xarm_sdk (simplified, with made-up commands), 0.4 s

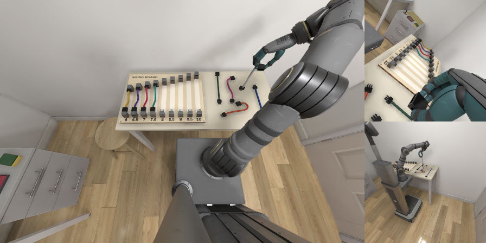R 400 -160 1064, 0 0 -100, 13 99 0, 21, tips 13 23 104, 18 56 105, 4 56 105. Base. Head 0 66. Camera -1 158 1415, 41 0 -91, 0 -100 0
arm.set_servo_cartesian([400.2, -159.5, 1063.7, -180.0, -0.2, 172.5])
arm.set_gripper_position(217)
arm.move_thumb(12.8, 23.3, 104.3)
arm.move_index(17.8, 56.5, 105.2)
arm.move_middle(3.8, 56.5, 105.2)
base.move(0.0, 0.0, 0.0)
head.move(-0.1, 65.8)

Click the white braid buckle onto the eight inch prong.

arm.set_servo_cartesian([410.7, -131.6, 1070.2, -180.0, -0.2, 169.3])
arm.set_gripper_position(63)
arm.move_thumb(14.4, 42.4, 97.8)
arm.move_index(17.0, 44.8, 102.2)
arm.move_middle(4.0, 48.1, 101.9)
